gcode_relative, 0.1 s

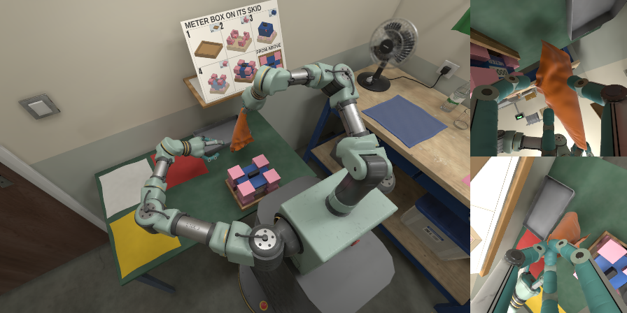R 541 -23 366, 50 0 -87, -87 0 -50, 0, tips 0 -7 148, 8 2 149, 1 3 143. L 553 120 185, -1 -88 -47, 100 1 -4, 59, tips 0 38 147, 32 -19 147, -33 -19 147. Base. Camera -51 368 993, 51 -29 -81, -50 -87 0

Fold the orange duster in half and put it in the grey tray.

T1 G91 G1 X0.0 Y0.0 Z0.0 A0.0 B0.0 C-1.0 S42.1
T2 G91 G1 X0.0 Y0.0 Z0.0 A0.0 B0.0 C0.0 S59.6
